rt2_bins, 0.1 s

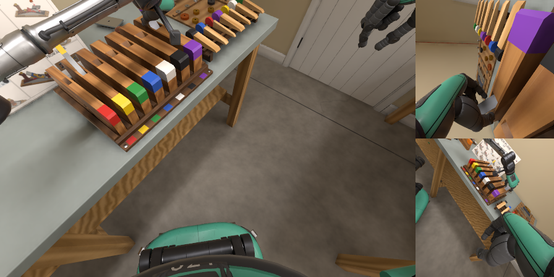R 471 -402 970, 1 0 -100, 34 94 0, 8, tips 15 30 125, 16 63 125, 6 44 74, -10 40 66, -22 39 60. L 745 64 890, 50 50 -71, -70 71 0, 19, tips 15 -23 124, 15 -71 126, 6 -44 69, -10 -40 61, -22 -40 55. Base. Camera 167 -11 1195, 47 -9 -88, -14 -99 3

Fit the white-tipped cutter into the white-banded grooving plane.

0 128 128 128 128 128 128 233 128 128 128 128 128 128 128 128 128 128 128 128 128 128 128 127 127 129 128 128 128 202 128 128 128 128 128 128 128 128 128 128 128 129 129 128 129 128 128 128
